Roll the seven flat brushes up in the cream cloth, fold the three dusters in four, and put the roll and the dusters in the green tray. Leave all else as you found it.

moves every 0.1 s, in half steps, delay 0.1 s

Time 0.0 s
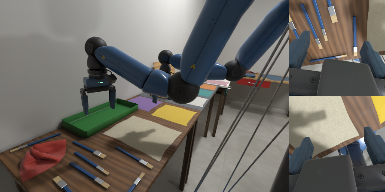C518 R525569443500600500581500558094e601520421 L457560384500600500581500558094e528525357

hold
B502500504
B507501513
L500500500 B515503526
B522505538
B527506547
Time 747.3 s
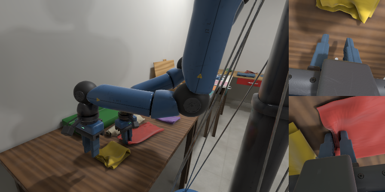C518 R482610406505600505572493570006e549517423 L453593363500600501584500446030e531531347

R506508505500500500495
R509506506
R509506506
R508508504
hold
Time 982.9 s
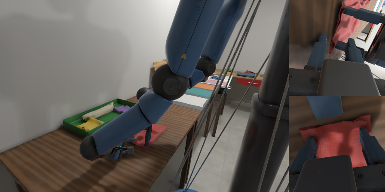C518 R496610406493599489416500554079e571518430 L487604393548547574526412539036e516519347

hold
hold
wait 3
R500496500500500500497
R503490500499500498500
R502480499499500498496
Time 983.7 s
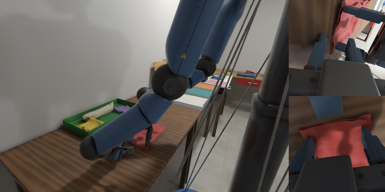C518 R496609406492599489416500554085e571518430 L487604393548547574526412539036e516519347

R502474499502500499497
R502476499502500499500
R503480498502500499492
R505488496502500499500
R508494494503500498491
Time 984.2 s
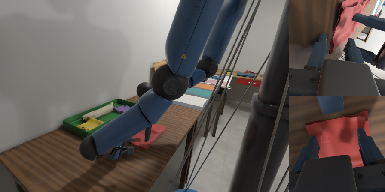C518 R497603405494599490416500554071e574519431 L487604393548547574526412539036e516519347

R513498490
R516498485503500498491
R520498483505500496500
R520498483505500496491
R520500483505500496500
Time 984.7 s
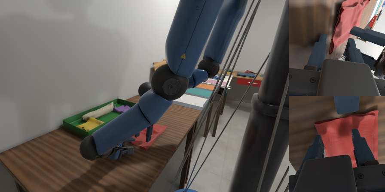C518 R501602401497600494416501554044e576519430 L487604393548547574526412539036e516519347

R516500485503500498490
R514500489503500498500
R510500493503500498500
hold
hold
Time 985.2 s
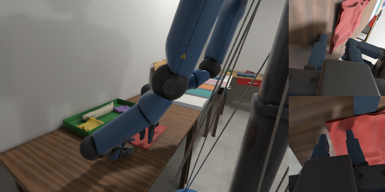C518 R504603399499600497416501554034e576519429 L487604393548547574526412539036e516519347

hold
R502502499
R502508499501500502500
R503516498502500503500
R506520498502500503497
R508520497
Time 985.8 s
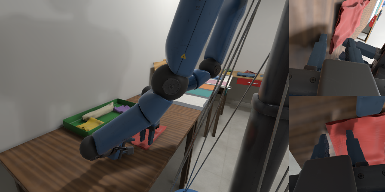C518 R505605398497600498416499554034e576519429 L487604393548547574526412539036e516519347

R506520495501500502500
R502516496
R502510499500500503500
R502504499
hold
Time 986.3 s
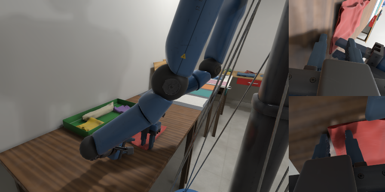C518 R506609398495600498416497554031e576519428 L487604393548547574526412539036e516519347

R500500500
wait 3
R500502500
R500506500
R500508500
R500506500
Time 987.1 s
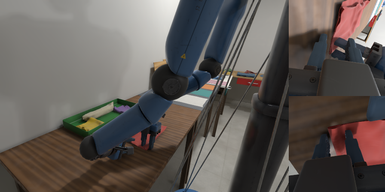C518 R506610398495600498416497554031e576519428 L487604393548547574526412539036e516519347

R500508500
R500506500
R501506502500500500494
R500504503
R497504502500500500488
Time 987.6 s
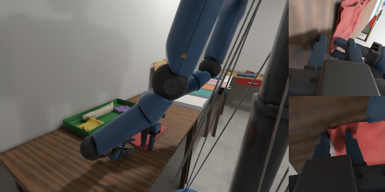C518 R506610398495600499416496554031e576519428 L487604393547547574526412539036e516519347

hold
R498504504499500498484
R498506504
R498506504502500499493
R498506504502500499494
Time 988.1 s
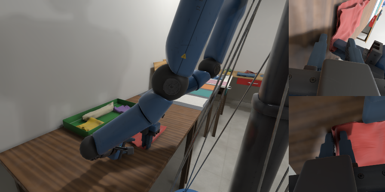C518 R505610398495600498416497554013e575519428 L487604393547547574526412539036e516519347

R498506504
R498506504
R498506504
hold
hold
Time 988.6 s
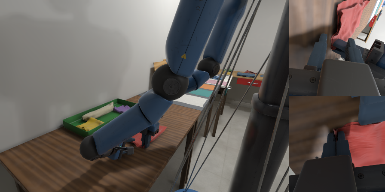C518 R504610399495600499416496554006e574519427 L487604393547547574526412539036e516519347

hold
R501502502
R501502502500498500500
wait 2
R501498502498500501500
R502492503
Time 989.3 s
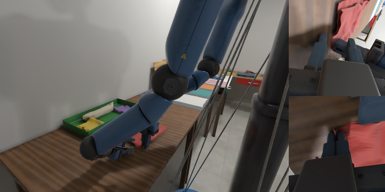C518 R504610399495600499416496554005e575519428 L487604393548547574526412539036e516519347

R501484502497500502495
R501476502
R501470502497500502500
R501464502
R501464502498500501500
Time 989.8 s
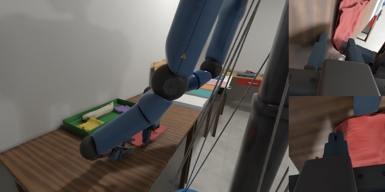C518 R504603399493600496416496554002e579520430 L487604393548547574526412539036e516519347

R500466503498500504500
R500468503
R501472502498500501500
R498480501497498502500
R498486501
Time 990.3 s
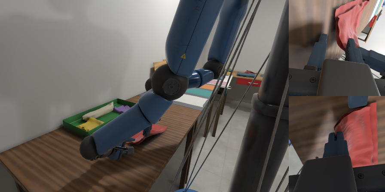C518 R504595400490599494416495553002e583521432 L487604393548547574526412539036e516519347

hold
hold
hold
hold
L503500500500498500500
L506500501500496500500
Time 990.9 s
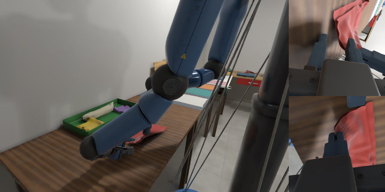C518 R504594400490599494416495553002e583521432 L487604393547547574526412539036e516519347

L508500501500494500503
L508498501500494500500
L511500502500494500500
L511500502500494500500
L511500502500494500500
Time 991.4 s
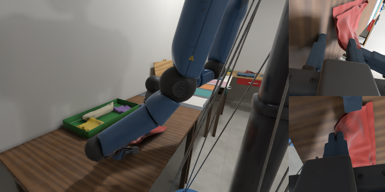C518 R504594400490599494415495553002e583521432 L490604394543547577523412541039e522521346

L510500503500494500500
L510500503500496500500
L510500503500496500500
L510498503500494500500
L511498504
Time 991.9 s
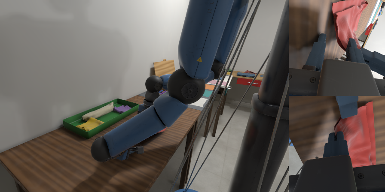C518 R504594400490599494416495553002e583521432 L492604394540547579521412542039e527521346

L510500507500496500500
L508500507500496500500
L508500507
L504500509500498500500
L506500511
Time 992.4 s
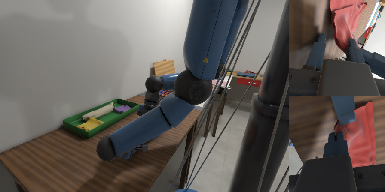C518 R504594400490599494416495553002e583521432 L495604396537547580520412543039e532522346

L506500511
L504500512
L503500510
L504498509
L506498511
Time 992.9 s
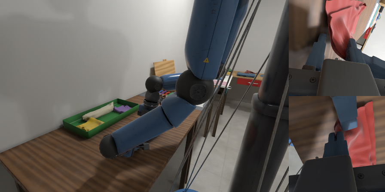C518 R504594400490599494416495553002e583521432 L496604399537547580520412543039e533522346

L504500512
L503500510
L503500510
L502500509
L500500507
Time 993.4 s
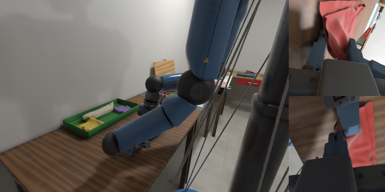C518 R504594400490599494416495553002e583521432 L497604402537547580520412543039e533522346

L501498504
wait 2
L500500500
hold
L500500500500500500490
R502500499 L500500500500500500490
L500500500500500500490
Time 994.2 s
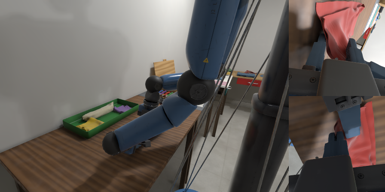C518 R504594400490599494416495553002e583521432 L497604403537547580520412543039e533522346

hold
L500500500500500500503
hold
L500500500500500500494
R503502500
R503504500 L500498500500500500490
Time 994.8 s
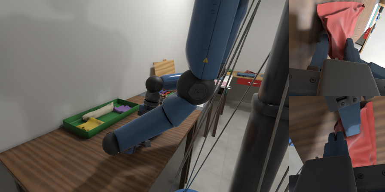C518 R504594400490599494415495553002e583521432 L497604403537547580520412543032e533522346

R502504499 L500498500500500500490
R502504499 L502500499500500500487
R503504498
L500500500
hold
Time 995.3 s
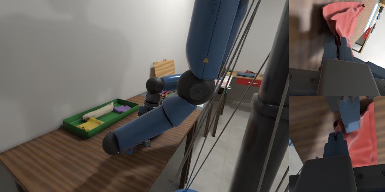C518 R505595399490599494415495553002e584521432 L497604403537547580520412543008e533522346

L500498500500500500495
hold
L500500500
R500500500
hold
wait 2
